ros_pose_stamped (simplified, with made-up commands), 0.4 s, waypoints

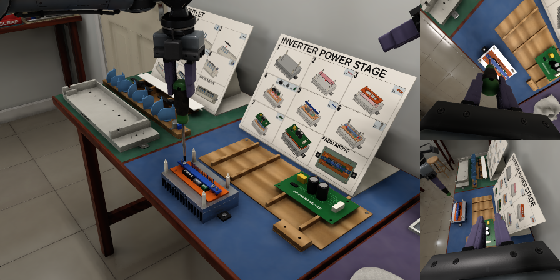R 462 -167 381, 12 76 -64, 99 -16 0, 22. L 251 174 252, -1 -1 -100, 48 -88 0, 31. Base. Camera -281 -431 601, 62 60 -51, 70 -72 -1
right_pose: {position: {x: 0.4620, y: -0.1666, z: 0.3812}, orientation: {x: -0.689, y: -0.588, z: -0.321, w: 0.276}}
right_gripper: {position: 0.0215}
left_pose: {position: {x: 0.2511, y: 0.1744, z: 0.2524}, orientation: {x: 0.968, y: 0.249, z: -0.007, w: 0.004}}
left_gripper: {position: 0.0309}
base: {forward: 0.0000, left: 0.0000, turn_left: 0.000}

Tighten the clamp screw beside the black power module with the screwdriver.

right_pose: {position: {x: 0.4621, y: -0.1667, z: 0.3809}, orientation: {x: -0.689, y: -0.588, z: -0.320, w: 0.276}}
left_pose: {position: {x: 0.2492, y: 0.1750, z: 0.2526}, orientation: {x: 0.749, y: 0.663, z: -0.003, w: 0.008}}
left_gripper: {position: 0.0224}
base: {forward: 0.0000, left: 0.0002, turn_left: 0.000}
